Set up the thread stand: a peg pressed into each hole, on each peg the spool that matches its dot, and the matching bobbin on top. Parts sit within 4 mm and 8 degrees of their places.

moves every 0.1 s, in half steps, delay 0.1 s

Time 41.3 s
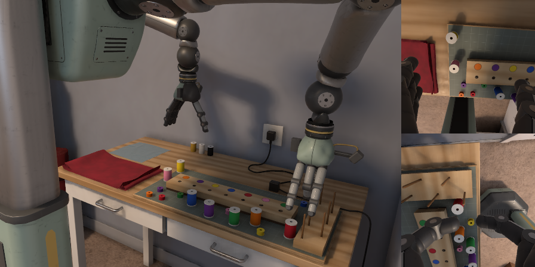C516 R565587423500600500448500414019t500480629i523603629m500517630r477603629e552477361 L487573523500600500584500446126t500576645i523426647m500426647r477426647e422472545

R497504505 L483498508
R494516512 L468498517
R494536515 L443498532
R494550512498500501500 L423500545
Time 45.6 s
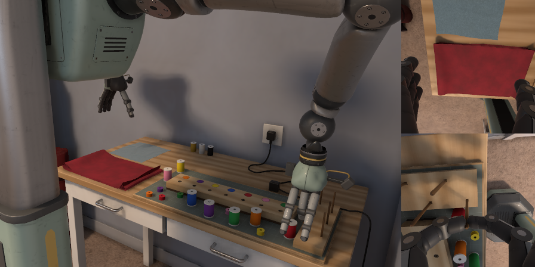C516 R564603426500600500448500415000t500489628i523601631m500506630r477601631e556482369 L415573567500600500584500446126t500576645i523426647m500426647r477426647e351468553

R465450527i500494505r500494505
R439466552i500493505r500493505
R425482569m500472475
R421492572498500501500i500494504r500494504
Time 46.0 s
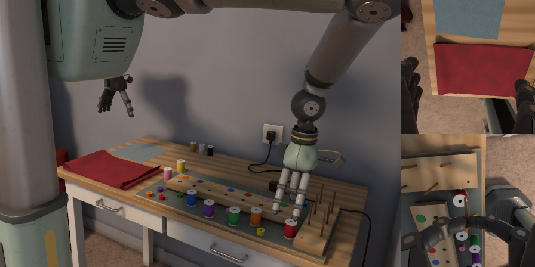C516 R557593432500600500447500415000t500489628i523594636m500506631r477594636e556481369 L415572567500600500584500446126t500576645i523426647m500426647r477426647e351468553

R419496571i500494504r500494504e527530583
R419496568498500501500i500494504r500494504e524528593
R419498568e520528601
R420500570i500498501r500498501
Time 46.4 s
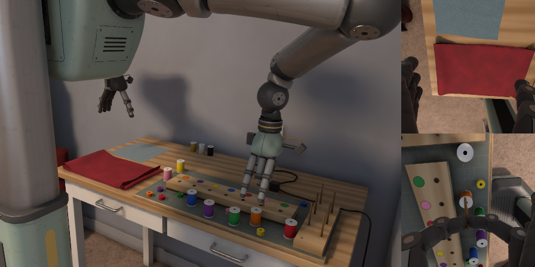C516 R540592448499600499447499415000t500489628i523587641m500506631r477587641e562487386 L415573568500600500584500446126t500576645i523426647m500426647r477426647e351468553

R420498570498500501500
R420500570e498524621
R420502570e492498633
R420500570i500499500r500499500e484488635
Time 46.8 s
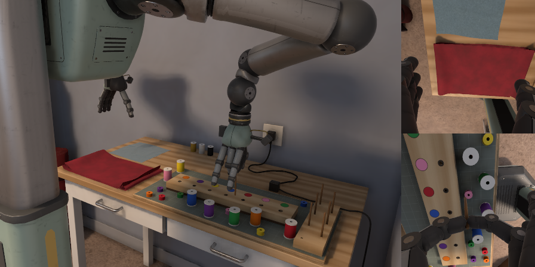C516 R522592464498600498447497415000t500489628i523584643m500506631r477584643e563493411 L415573567500600500584500446126t500576645i523426647m500426647r477426647e351468552

R420500570498500501500e472486633
R422504566i500498501r500498501e461496622
R420504570i500497502r500497502e452496617
R420506570e442498611
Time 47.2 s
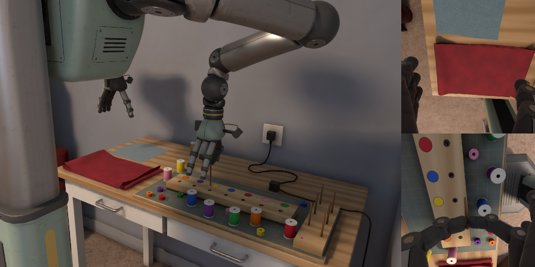C516 R504593480498600497447496415000t500489628i523583643m500506631r477583643e557491439 L415573568500600500584500446126t500576645i523426647m500426647r477426647e351468552

R422510569498500501500e438504599
R427514562i500500499m500472474r500500499
R447516546
R468518527
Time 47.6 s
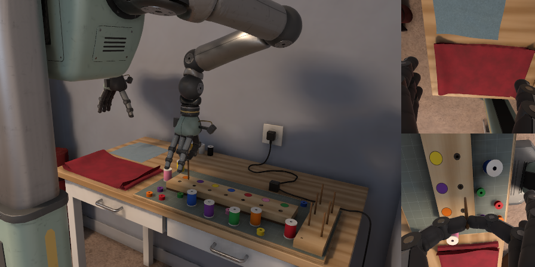C516 R487595495497600495447495415000t500489628i523580645m500506631r477580645e544492461 L415573568500600500584500446126t500576645i523426647m500426647r477426647e351468552

R486512511i500497501r500497501
hold
hold
hold
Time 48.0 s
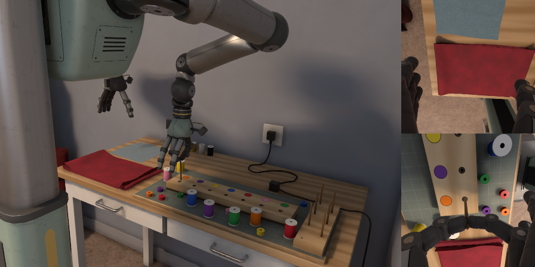C516 R482598499497600496447495415000t500489628i523579644m500506631r477579644e540494466 L415573568500600499584500446126t500576645i523426647m500426647r477426647e351468552

R500498497 L500498497
hold
R502498496
hold
R502500496
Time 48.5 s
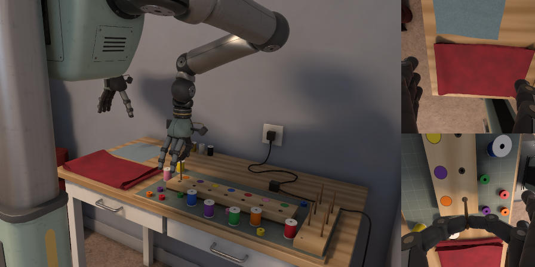C516 R483598499497600496447495415000t500489628i523578645m500506631r477578645e540494465 L415573568500600499584500446126t500576645i523426647m500426647r477426647e351468552

hold
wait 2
R497500502
R492500506
R492504503
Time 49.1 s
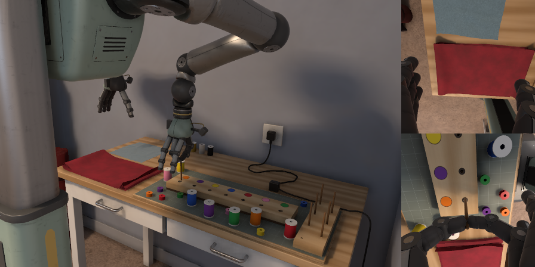C516 R483598500497600496447495415000t500489628i523578645m500506631r477578645e540495466 L415573568500600499584500446126t500576645i523426647m500426647r477426647e351468552

R496506501
R497512500
R497516500
R497510500
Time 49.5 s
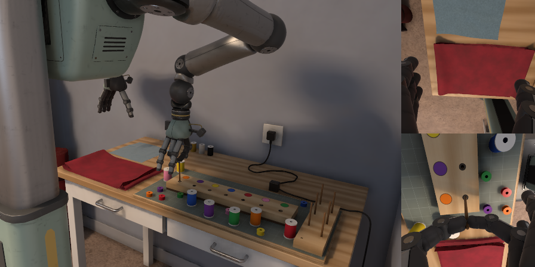C516 R481600501497600496447495415000t500489628i523578645m500506631r477578645e538496467 L415573568500600499584500446126t500576645i523426647m500426647r477426647e351468552

R499502498
hold
hold
hold
hold
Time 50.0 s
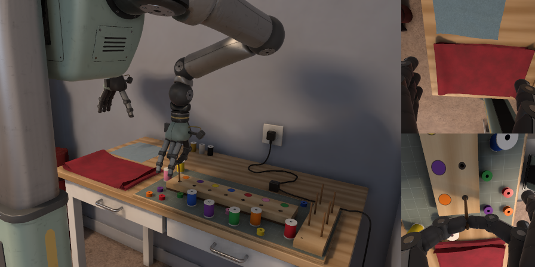C516 R481601501497600496447495415000t500489628i523578645m500506631r477578645e538497467 L415573568500600499584500446126t500576645i523426647m500426647r477426647e351468552

R502502496
R505506496
R505510496
R503516495
R502518496
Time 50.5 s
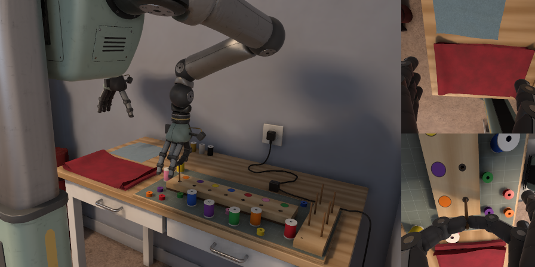C516 R481603501497600496447495415000t500489628i523578645m500506630r477578645e538497467 L415573567500600499584500446126t500576645i523426647m500426647r477426647e351468552

R502518496
R502518496
R500512497t500517489m500471474
hold
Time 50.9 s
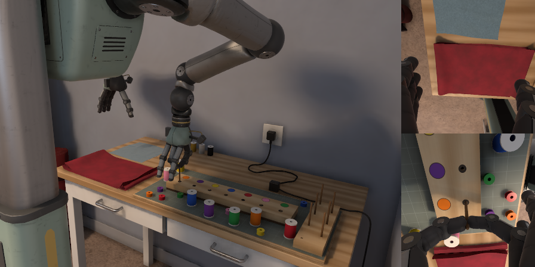C516 R482605501497600496447495415000t500490628i523578645m500507630r477578645e538499466 L415573567500600500584500446126t500576645i523426647m500426647r477426647e351468552

hold
R501514494
R501518494
Rt500518487m500471476
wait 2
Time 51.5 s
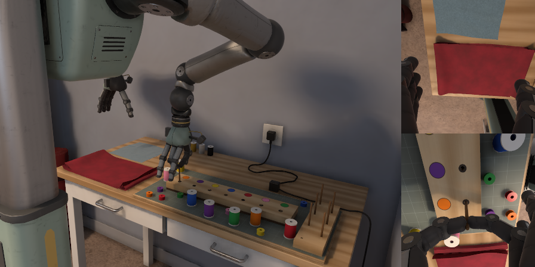C516 R481605501497600497447496415000t500489627i523578645m500507630r477578645e538499466 L415573567500600500584500446126t500576645i523426647m500426647r477426647e351468553

R502508496t500509495m500483490
R500502497t500500501m500499500
R500502497t500499500
Rm500501500
R500500497t500499500
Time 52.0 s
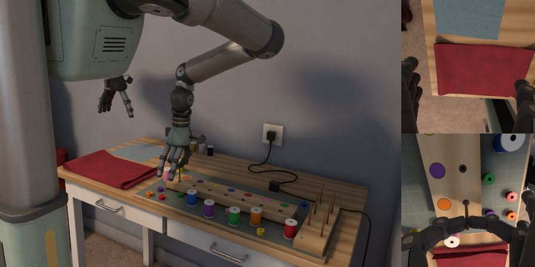C516 R482605501497600496447495415001t500489628i523578645m500507630r477578645e538499466 L415573568500600499584500446126t500576645i523426647m500426647r477426647e351468553

R500496497t500498500m500501500
R499482498t500494500i500502499m500505500r500502499
R499466498t500489502i500512494m500511500r500512494
R498454494502500499500t500491501i500517491m500510500r500517491
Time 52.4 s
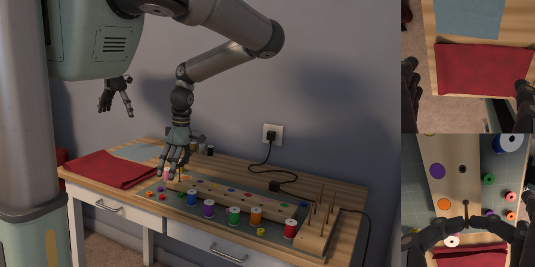C516 R482604501497600496447495415005t500486628i523578645m500509630r477578645e538498466 L415573568500600499584500446126t500576645i523426647m500426647r477426647e351468552

R495450487503500498500t500495500i500516490m500506500r500516490e507464505
R485454474505500496500t500500499i500513491r500513491e501450514
R476462463505500496500t500502500i500509493r500509493e498458514
R476476466i500507494r500507494
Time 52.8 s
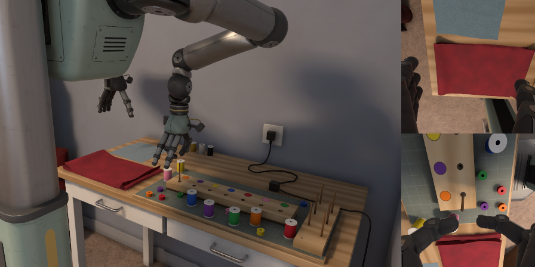C516 R480594498499600498447498415021t500479628i523595635m500518630r477595635e539490468 L415573568500600499584500446126t500576645i523426647m500426647r477426647e351468552

R484492477502500499500t500501501
R495498487
Ri500504496r500504496
Ri500504496r500504496
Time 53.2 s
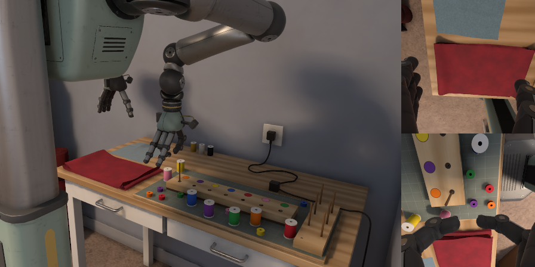C516 R476590493500600500447500415020t500481629i523599633m500518630r477599633e538488469 L415573568500600499584500446126t500576645i523426647m500426647r477426647e351468552

Ri500504496r500504496
R500502497
R501518494
R502534493
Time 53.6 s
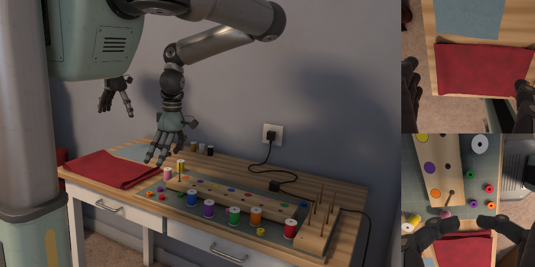C516 R476591493500600500447500415020t500481629i523598633m500518630r477598633e538488469 L415573568500600499584500446126t500576645i523426647m500426647r477426647e351468552

R503542495
R502540496i500504496r500504496
R500528497
R499514498
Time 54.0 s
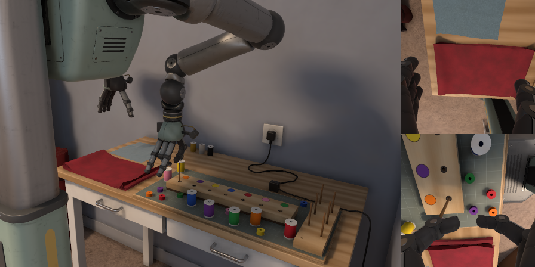C516 R477599492500600499447500415020t500481629i523598633m500518630r477598633e537494468 L415573568500600499584500446126t500576645i523426647m500426647r477426647e351468552

R499512496
R501514494i500504496r500504496
R501520492
R504524492
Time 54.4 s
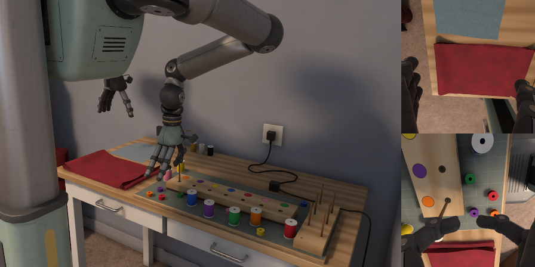C516 R476602493500600501447501415019t500481628i523598633m500518630r477598633e537496468 L415572567500600500584500446126t500576645i523426647m500426647r477426647e351468552

R504524492i500507494r500507494
Rt500499502
Rt500498503i500504496r500504496
Rt500498504
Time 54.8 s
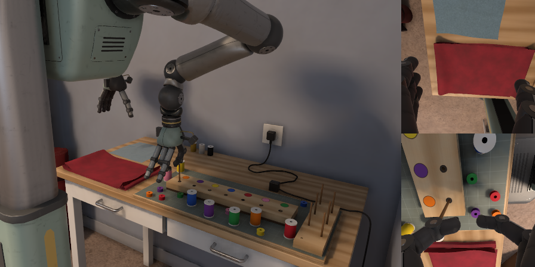C516 R477602493502600503447504415019t500481627i523601630m500518630r477601630e537496468 L415573567500600500584500446126t500576645i523426647m500426647r477426647e351468553

hold
R501524489t500498504i500503497r500503497
R501528489t500498504i500504496r500504496
Rt500499504i500504496r500504496
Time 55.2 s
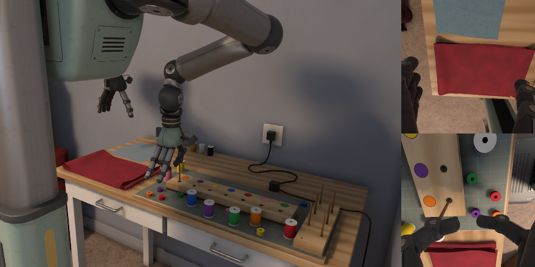C516 R476602493502600504447504415020t500481627i523599633m500518630r477599633e537496468 L415573567500600500584500446126t500576645i523426647m500426647r477426647e351468553

R504528489491500505500t500499505i500504496r500504496
Ri500504496r500504496
Rt500499505i500504496r500504496
R503524490
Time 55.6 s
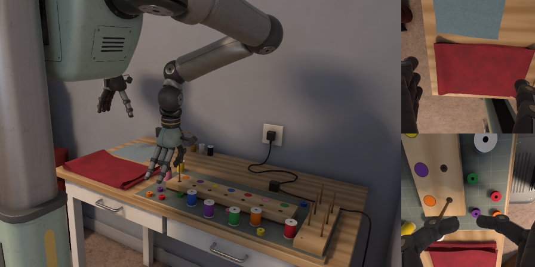C516 R476602493502600505448505415020t500480628i523599633m500518630r477599633e537496468 L415573567500600500584500446126t500576645i523426647m500426647r477426647e351468553

R502514493
R502502499t500500504
R500492500t500501503i500504496r500504496
R505486493
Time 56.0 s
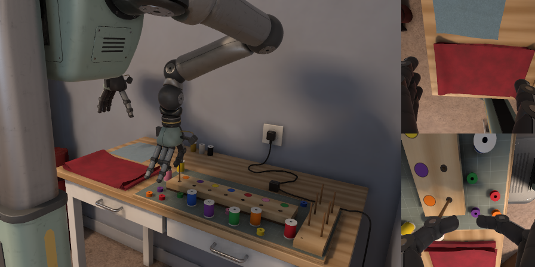C516 R476602493501600503447504415021t500479631i523598633m500518630r477598633e537496468 L415573567500600499584500446126t500576645i523426647m500426647r477426647e351468553

R527486479e524480482
R553492461t500501497
R573496448i500504496r500504496
R587498442
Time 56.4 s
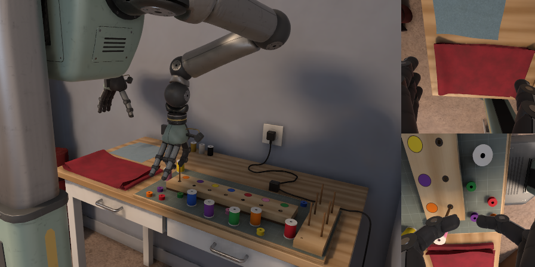C516 R482600489500600500447501415020t500480632i523598633m500518630r477598633e542493463 L415573568500600499584500446126t500576645i523426647m500426647r477426647e351468552

R592498439
R589500438
R587500442i500504496r500504496e548478402
R588498441e541474397
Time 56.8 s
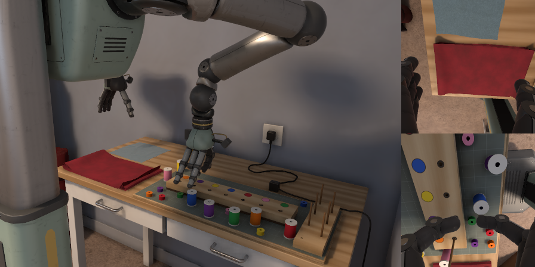C516 R502599476500600500447500415019t500481630i523598633m500518630r477598633e556489443 L415572567500600499584500446126t500576645i523426647m500426647r477426647e351468552

R587498439r500506494e532480391
R588500441e525482389
R587500442i500504496e514492388
R587500442500500500500r500504496e504500388
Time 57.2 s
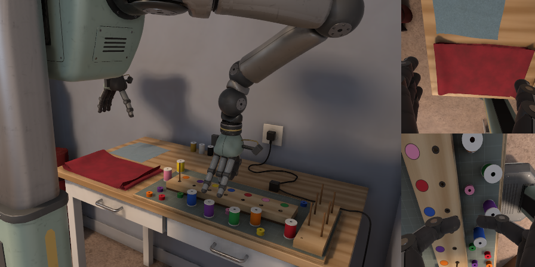C516 R522599463500600501447500415019t500481629i523598633m500518630r477599633e564484418 L415572567500600499584500446126t500576645i523426647m500426647r477426647e351468552

R588500441e497494396
R590500443r500504496e493488409
R590500443500500500500r500504496e490484422
R588500441i500504496r500504496e485490433
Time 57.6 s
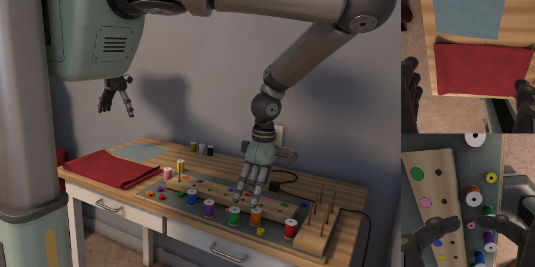C516 R542599451500600501447500415019t500481629i523597634m500518630r477599633e564483394 L415572567500600500584500446126t500576645i523426647m500426647r477426647e351468552

R590498443
R590498443
R585500443
R582500446r500504496
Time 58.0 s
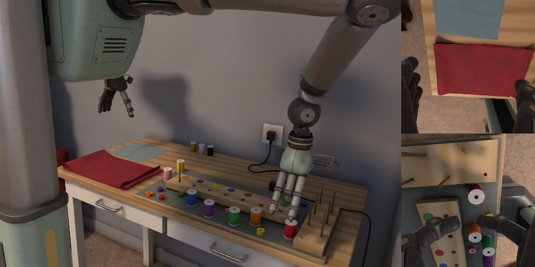C516 R563599438500600501448500415019t500481629i523597634m500518630r477598633e560481379 L415572567500600499584500446126t500576645i523426647m500426647r477426647e351468552

R564498458i500504497
R542498472
R517498486
R502498496i500504496r500504496
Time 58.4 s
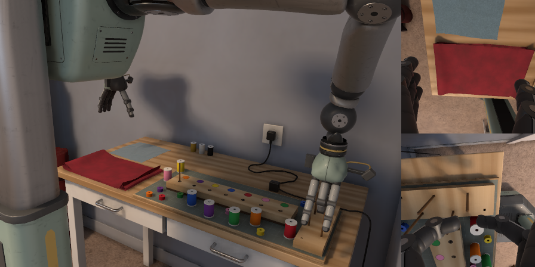C516 R577599428500600501448500415019t500481629i523598633m500518630r477598633e558480373 L415572567500600500584500446126t500576645i523426647m500426647r477426647e351468552

hold
Ri500504497
Rr500506494
hold
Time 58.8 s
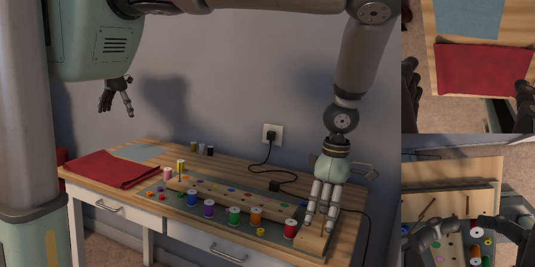C516 R578599428500600501448501415019t500481629i523600631m500518630r477598633e558480372 L415572567500600500584500446126t500576645i523426647m500426647r477426647e351468552

hold
R496498501r500504496
hold
hold
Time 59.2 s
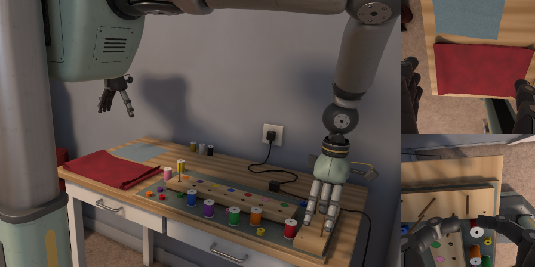C516 R578599428500600501448501415019t500481629i523603629m500518630r477599632e558480372 L415572567500600500584500446126t500576645i523426647m500426647r477426647e351468552

hold
R499512498t500503499m500497500
R499526498498502501500t500505499m500495500r500504496
R497530500
R498526501t500504500m500495500
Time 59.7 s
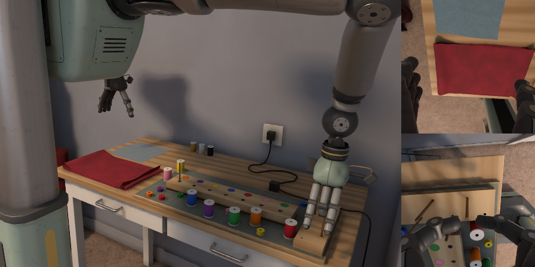C516 R578602428500600500447500415016t500482629i523603629m500516630r477598633e558481375 L415572567500600500584500446126t500576645i523426647m500426647r477426647e351468552

R497514500t500503500m500495500
Rt500503500m500495500
R499498498t500503500m500495500
Rt500504500m500495500
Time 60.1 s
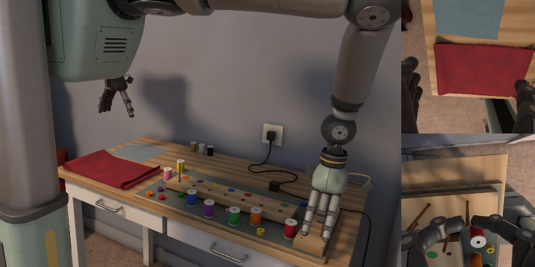C516 R577606428499600500447499415006t500486629i523603629m500510630r477598633e559482377 L415572567500600500584500446126t500576645i523426647m500426647r477426647e351468552

Rt500504500m500495500
R497496500t500503498i500499501m500495497r500504496
R497484500t500509493i500494505m500484488r500502499
R499468498t500516487m500475478r500499501
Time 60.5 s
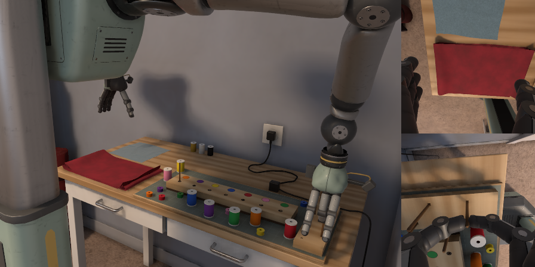C516 R577606428499600500447499415001t500489629i523603629m500507631r477598633e559482377 L415572567500600500584500446126t500576645i523426647m500426647r477426647e351468552

R499450498t500517486i500494505m500473476r500495503
R492440503t500518487i500494505m500472477r500493505
R464456526i500494505r500494505
R433478547i500493505r500493504
